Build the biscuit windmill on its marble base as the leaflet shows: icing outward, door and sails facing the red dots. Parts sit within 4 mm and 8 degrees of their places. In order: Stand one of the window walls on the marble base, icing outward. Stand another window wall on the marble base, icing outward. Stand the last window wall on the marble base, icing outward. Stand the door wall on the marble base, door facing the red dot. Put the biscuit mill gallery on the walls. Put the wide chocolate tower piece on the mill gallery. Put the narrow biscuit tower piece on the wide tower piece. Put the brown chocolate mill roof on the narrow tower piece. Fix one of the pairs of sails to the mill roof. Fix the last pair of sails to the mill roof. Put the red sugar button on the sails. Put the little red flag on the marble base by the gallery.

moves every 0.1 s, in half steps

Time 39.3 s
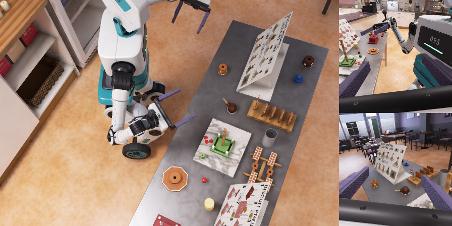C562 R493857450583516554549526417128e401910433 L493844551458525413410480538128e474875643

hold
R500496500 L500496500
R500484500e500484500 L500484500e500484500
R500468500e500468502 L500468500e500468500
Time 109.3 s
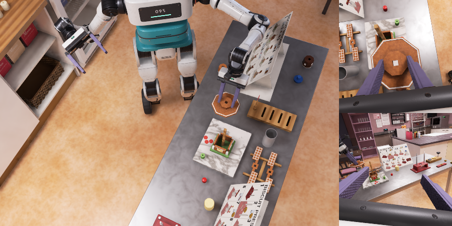C562 R387832493564516425424526441128e357884583 L540866450482592465410499544055e581831537

L543496454
L504512456
L488512469498500498500
L493504486
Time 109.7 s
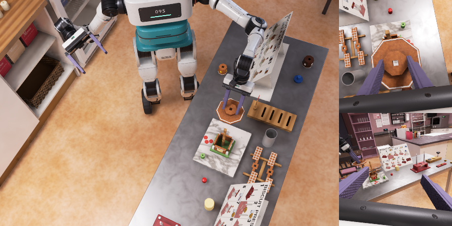C562 R386832493564516425424526441128e357884583 L543867442482592466411499545055e577830533

hold
L498500500
hold
hold
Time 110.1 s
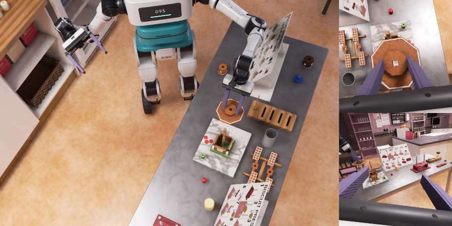C562 R386832493564516425424526441128e357884583 L542867442483592465411500545055e577830532

L492500480
L485500458
L481500449
L481498447
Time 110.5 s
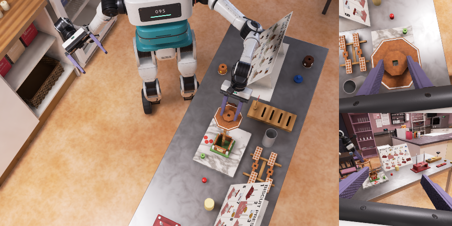C562 R386832493564516425424526441128e357884583 L539868433482592466411499545055e571829526

L483496445
L483498447
L483502455
L487504464
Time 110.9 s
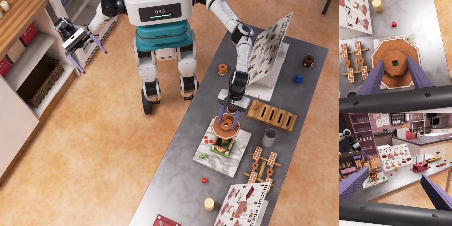C562 R386832493564516425424526441128e357884583 L535868422482592466411499545055e559825518

L494510480
L500512492
L500510498
hold
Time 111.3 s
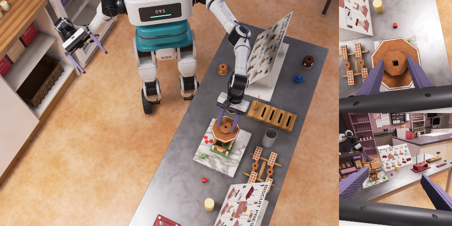C562 R387832493564516425424526441128e357884583 L535870420482592466411500545055e556825516

L500500500
hold
hold
L500502500
L500508500
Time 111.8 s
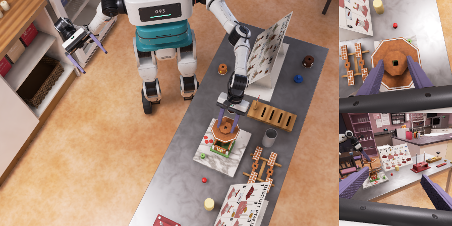C562 R386832493564516425424526441128e357884583 L535871420482592465411500545055e556825516

L500510500
L500510500
L500508500
L500508500
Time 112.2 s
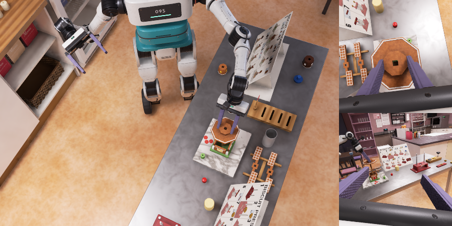C562 R386832493564516425424526441128e357884583 L535873420482592466411500545055e556826516

hold
hold
hold
L500522500
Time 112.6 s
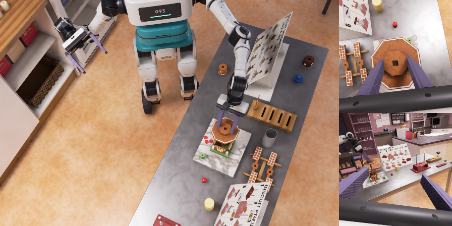C562 R386832493564516425424526441128e357884583 L535873420482592466411500545055e556826516

L500544500
L500560500
L500558498
L500556500
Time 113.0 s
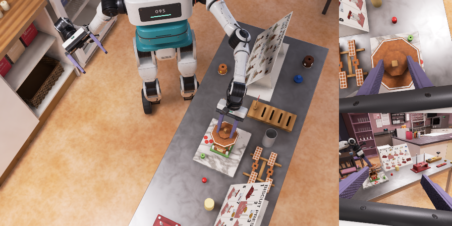C562 R386832493564516425424526441128e357884583 L535885420482592466411500545055e556832517

L500554498
L500556498
L498556498
L500554498500500500497
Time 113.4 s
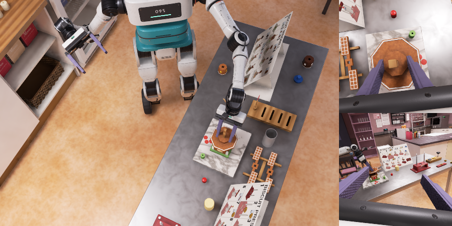C562 R386832493564516425424526441128e357884583 L535898420482592466411500545054e555837518

L500548498500500500508
L500534500
L500522500
hold
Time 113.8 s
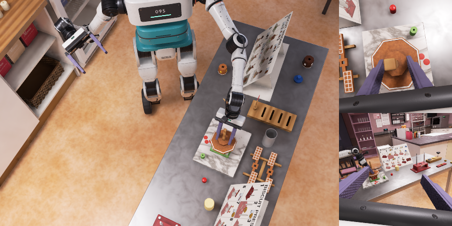C562 R386832493564516425424526441128e357884583 L535905420482592466411500545054e554841518

L500502498
hold
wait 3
L500500500500500500514
hold
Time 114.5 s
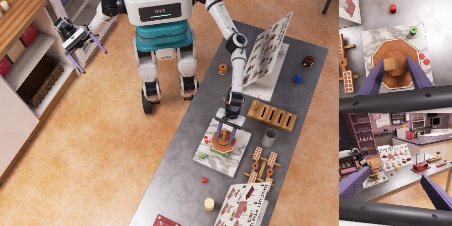C562 R386832493564516425424526441128e357884583 L535905420482592466411500545054e554841518

hold
hold
L503492505
L507478514
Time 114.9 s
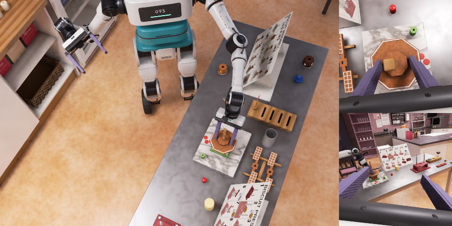C562 R386832493564516425424526441128e357884583 L535905420482592466411500545068e555841518

L510466521
L510460521
L507446514500500500503
L503428505
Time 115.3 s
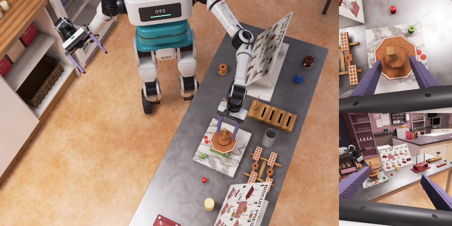C562 R386832493564516425424526441128e357884583 L537895424483592465411500545068e562838522

L500414500500500500506
L498408500
L500408500
L500408500
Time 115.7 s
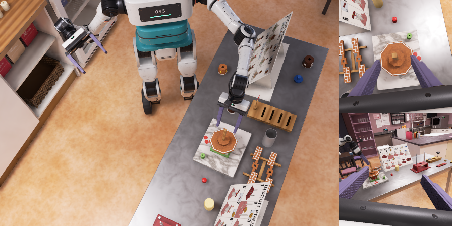C562 R386832493564516425424526441128e357884583 L537875424483592465410500545074e562829520

L500420500502500500504
L498438500
L498462500
L500484500
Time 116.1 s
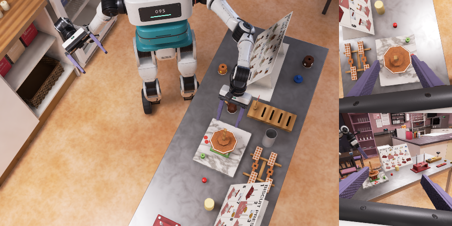C562 R386832493564516425424526441128e357884583 L537861424483592466410500545078e560821518

hold
hold
hold
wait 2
L506502501500498500500
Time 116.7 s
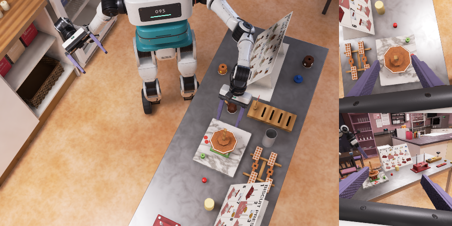C562 R386832493564516425424526441128e357884583 L537861424483592466410500544078e560821518

L524508503502490500500
L550518507504478499500
L575526512506466499500
L596534519508456500500e536500522
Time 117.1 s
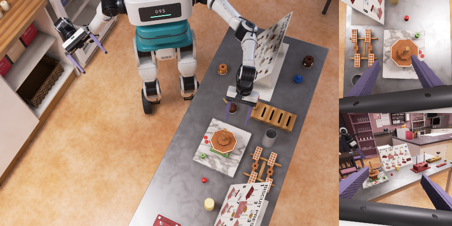C562 R386832493564516425424526441128e357884583 L550865427490594466403499525078e564822521

L621542528508446500500e547498531
L640546541508436500500e551504538
L656552555510428500500e551504546
L666558573508420500500e557500549
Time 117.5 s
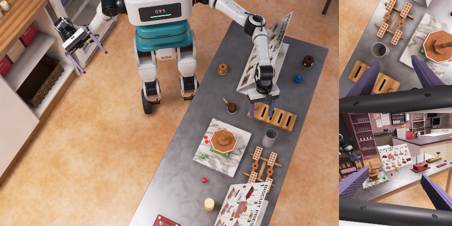C562 R386832493564516425424526441128e357884583 L582876437506596472403498474078e574822529

L674562591506414499500e560504562
L678564611507412497500e555502565
L676564631507408497500e551502568
L666562647503406495500e549504574
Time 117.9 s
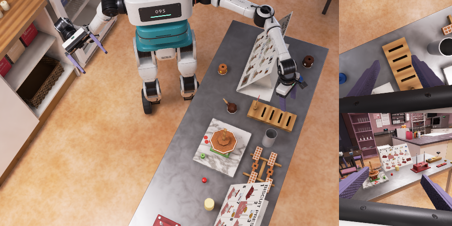C562 R386832493564516425424526441128e357884583 L621891464522597487443501418078e587823544

L657560663504408493500e544502581
L642558672502412492500e538500580
L623552678502414490500e532500579
L602548678502420490500e525498573
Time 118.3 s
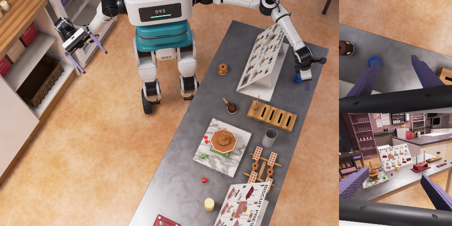C562 R387832493564516425424526441128e357884583 L651904503531595506507504400078e595823562

L584542670501426488500
L566534658501434488500
L549530640500444490500
L534524618502454492500
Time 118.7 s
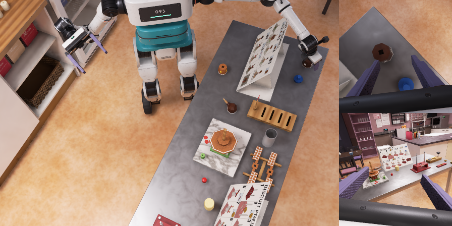C562 R386832493564516425424526441128e356884583 L664911537531593521553501415078e598824577

L523516593502466492500
L515510565501476494500
L507506534500486498500
hold
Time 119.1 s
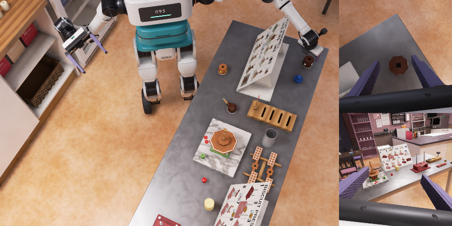C562 R386832493564516425424526441128e356884583 L667913549530592526566500425078e599825583

L500500500
L500500500
hold
L500504498500500498497
L505520495502502498496e500496480
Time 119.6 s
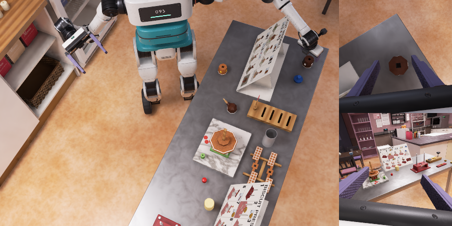C562 R386832493564516425424526441128e357884583 L667914549531591526566500425078e599825583

L508534493
L506536493500502500500
L500534498
L500518500498500500497
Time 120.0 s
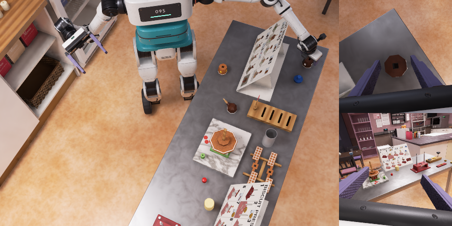C562 R386832493564516425424526441128e357884583 L668922548531591527565500424071e598826576

hold
L500500500500500500497
hold
L498500500500500500497
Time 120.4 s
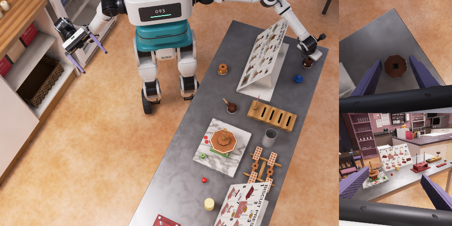C562 R386832493564516425424526441128e357884583 L668922548531591527565500424065e598826576

hold
L500500500500500500497
hold
L500500500500500500497
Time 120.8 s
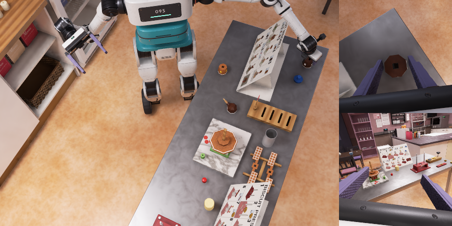C562 R386832493564516425424526441128e357884583 L668922548531591527565500424059e598826576

hold
L500500500500500500497
hold
L500500500500500500497
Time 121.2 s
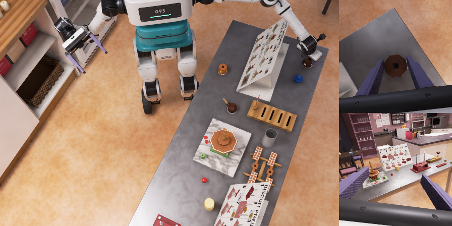C562 R386832493564516425424526441128e357884583 L668922548531591527565500424053e598826576

hold
L500500500500500500497
hold
hold
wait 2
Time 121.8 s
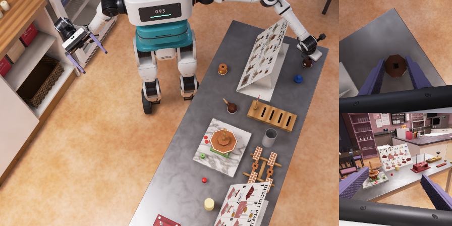C562 R386832493564516425424526441128e357884583 L667922548531591527565500424051e598826576

L498470498502506502500
L494438490501514506500
L484420472500522510500
L472416449503530513500
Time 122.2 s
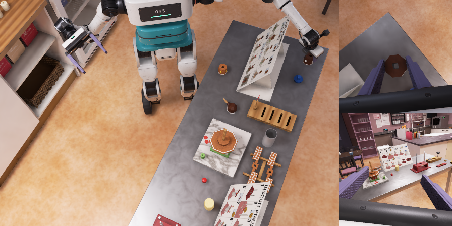C562 R386832494564516425424526441128e357884583 L665908544529593523554504416051e599823582

L461426426503534515500
L452442412502538517500
L449458405502542517500
L446466402500544516500
